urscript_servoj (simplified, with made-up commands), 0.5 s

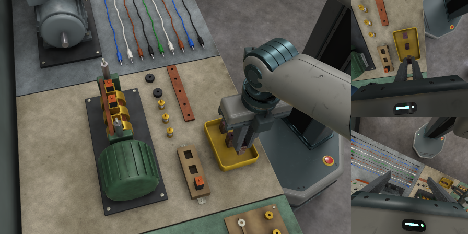R joints 125 64 -80 138 -48 105 -99, 322 -300 399, 0 0 -100, 0 100 0, 128. L joints 98 37 -113 123 -95 72 -20, 487 158 89, 0 0 -100, -96 28 0, 15. Torso joints 728. Camera 809 380 763, -29 -45 -85, -85 52 2
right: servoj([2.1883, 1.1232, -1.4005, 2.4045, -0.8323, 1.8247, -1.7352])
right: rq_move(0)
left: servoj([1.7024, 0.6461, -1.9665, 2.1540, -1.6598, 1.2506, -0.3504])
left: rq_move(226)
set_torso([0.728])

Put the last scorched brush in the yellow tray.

right: servoj([2.1893, 1.1230, -1.3999, 2.4041, -0.8311, 1.8253, -1.7350])
left: servoj([1.6278, 0.6333, -2.0002, 2.1238, -1.7477, 1.2117, -0.3385])
left: rq_move(255)
